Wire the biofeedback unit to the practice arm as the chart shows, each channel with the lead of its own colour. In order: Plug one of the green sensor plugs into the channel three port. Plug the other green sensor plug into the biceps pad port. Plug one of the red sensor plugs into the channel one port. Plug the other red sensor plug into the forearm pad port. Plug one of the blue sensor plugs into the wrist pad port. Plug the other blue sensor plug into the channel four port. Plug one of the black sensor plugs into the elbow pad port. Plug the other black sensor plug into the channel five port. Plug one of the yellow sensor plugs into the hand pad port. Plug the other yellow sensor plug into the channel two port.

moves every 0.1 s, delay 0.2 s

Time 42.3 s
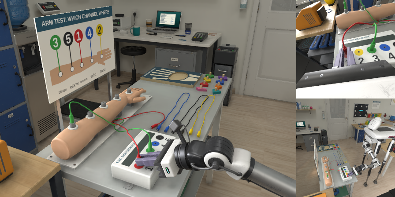C525 R490617397416539538541500591011e624620355

hold
R500508500
R500502500
R500500500
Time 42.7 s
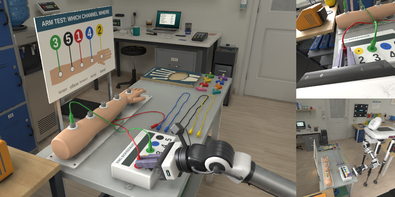C525 R490617397415537538541500591010e625622355

R500498499
hold
hold
R500498499500500500511
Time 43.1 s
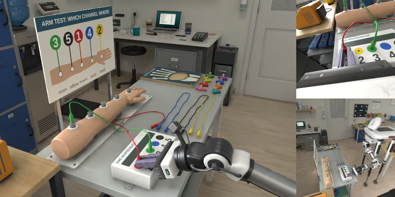C525 R490617397417540538541500591011e624620355

hold
hold
hold
hold
